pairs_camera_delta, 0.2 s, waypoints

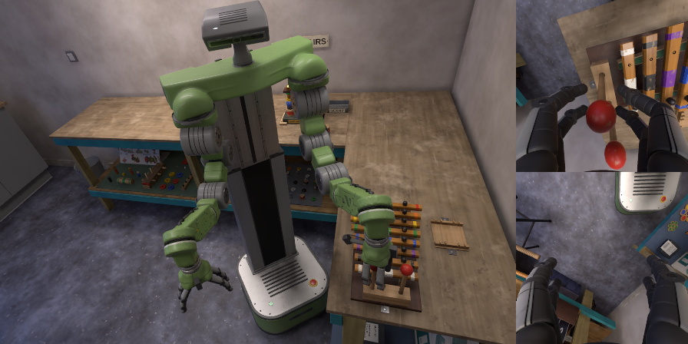R -162 374 949, 15 77 63, 91 -35 21, 126, tips 18 -74 147, 18 74 147, -18 74 147, -18 -74 147. L 343 291 878, 25 79 56, 51 -60 61, 42, tips 19 29 147, 18 -29 146, -18 -29 146, -18 29 147. Base. Camera 955, -15 -77 -62

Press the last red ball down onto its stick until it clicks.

R: position x=+0 y=+0 z=+0 | L: position x=-4 y=-23 z=-19 rotation rx=-3.8 ry=+4.4 rz=-4.5 grip=+1 thumb thumb_x=+0 thumb_y=+1 thumb_z=+0 middle middle_x=+0 middle_y=+0 middle_z=+0 ring ring_x=+0 ring_y=+0 ring_z=+0 | base forward=+0 left=+0 turn_left=+0.0
